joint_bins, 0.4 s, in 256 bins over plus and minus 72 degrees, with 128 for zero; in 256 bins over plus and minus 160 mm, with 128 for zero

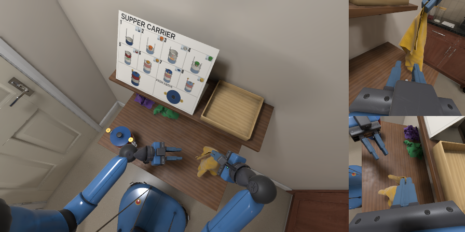R joints 10 5 125 41 -107 93, 488 -146 358, 34 57 -75, 91 0 42, 2. L joints -11 -16 110 61 -54 -68, 440 -10 254, 48 -80 -35, -86 -51 0, 28. Torso joints 841. Base. Camera 293 -51 1037, 36 17 -92, 47 -88 2

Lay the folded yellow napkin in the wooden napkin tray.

128 128 128 128 128 128 5 112 124 128 121 156 140 77 128 128 128 128
